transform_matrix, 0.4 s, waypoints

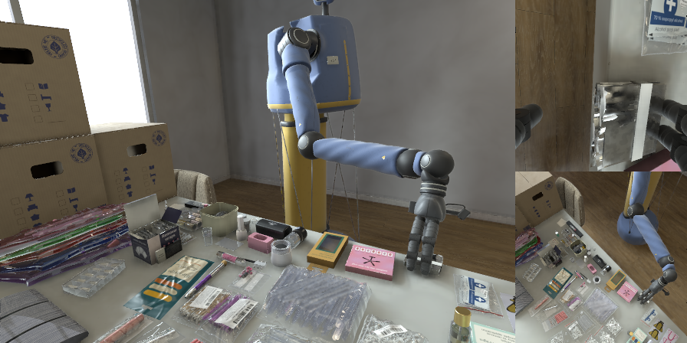R 935 -527 -9, 16 -40 -90, 32 -85 43, 127, tips 0 -76 177, 15 73 178, -15 73 178. Camera 1287 -1219 444, -83 49 -26, 53 85 -6
matrix: 0.935 0.318 0.155 0.935 0.354 -0.846 -0.399 -0.527 0.004 0.428 -0.904 -0.009; gripper: 0.127; thumb: 0.000 -0.076 0.177; index: 0.015 0.073 0.178; middle: -0.015 0.073 0.178

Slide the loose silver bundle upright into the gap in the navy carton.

matrix: 0.936 0.315 0.159 0.932 0.353 -0.842 -0.408 -0.521 0.005 0.438 -0.899 -0.005; gripper: 0.100; thumb: 0.000 -0.063 0.178; index: 0.015 0.062 0.179; middle: -0.015 0.064 0.180
